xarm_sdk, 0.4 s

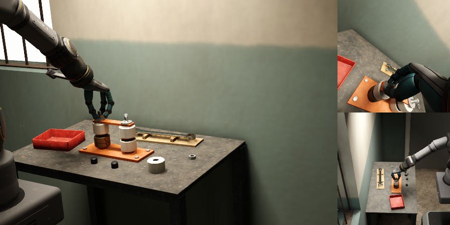R 505 47 907, -1 0 -100, 96 -28 -1, 12, tips 14 27 104, 20 49 105, 5 55 106. Base. Camera -609 -860 1319, 82 50 -28, 51 -86 -6
arm.set_servo_cartesian([504.6, 47.5, 906.7, -179.4, -0.1, 74.0])
arm.set_gripper_position(128)
arm.move_thumb(14.3, 27.4, 104.0)
arm.move_index(19.6, 49.5, 104.6)
arm.move_middle(4.7, 54.8, 106.2)
base.move(0.0, 0.0, 0.0)

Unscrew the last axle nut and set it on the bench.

arm.set_servo_cartesian([504.7, 45.3, 906.4, -179.8, 0.3, 106.5])
arm.set_gripper_position(0)
arm.move_thumb(11.2, 39.5, 100.0)
arm.move_index(19.2, 45.6, 103.1)
arm.move_middle(4.7, 43.8, 101.2)
base.move(-0.2, 0.0, 0.0)
